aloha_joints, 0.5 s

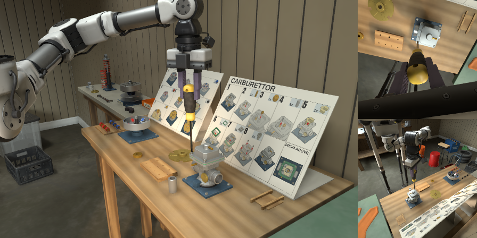R joints -59 109 76 103 68 99 -82, 704 31 277, 1 1 -100, 55 -84 0, 31. Torso joints 646. Base. Camera 341 -644 462, 41 85 -32, 90 -44 -3
[-1.033, 1.908, 1.321, 1.804, 1.195, 1.722, -1.423, 0.28, 0.646, 0.000, 0.000, 0.000]

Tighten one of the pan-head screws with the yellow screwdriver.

[-1.020, 1.845, 1.279, 1.801, 1.237, 1.778, -0.316, 0.20, 0.645, 0.000, 0.000, 0.000]
